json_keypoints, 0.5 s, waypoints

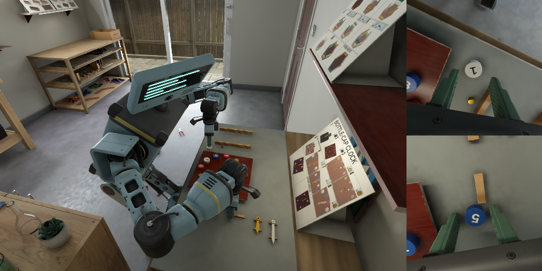R 494 -244 880, -1 -1 -100, 6 -100 1, 46. L 329 126 917, -1 1 -100, -19 98 1, 46. Base. Camera 526 -755 1606, -21 78 -59, 97 24 -3
{"right": {"points": [494.5, -242.4, 1000.1, 491.6, -211.1, 879.7, 495.5, -276.9, 880.5]}, "left": {"points": [329.8, 125.6, 1037.0, 322.4, 158.9, 917.3, 334.8, 93.9, 916.8]}, "base": [0.0, 0.0, 0.000]}

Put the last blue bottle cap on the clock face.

{"right": {"points": [494.2, -241.9, 999.5, 492.0, -221.1, 879.2, 494.7, -266.0, 879.8]}, "left": {"points": [329.9, 125.7, 1037.0, 322.5, 159.0, 917.3, 335.0, 94.0, 916.8]}, "base": [0.0, -0.1, 0.000]}
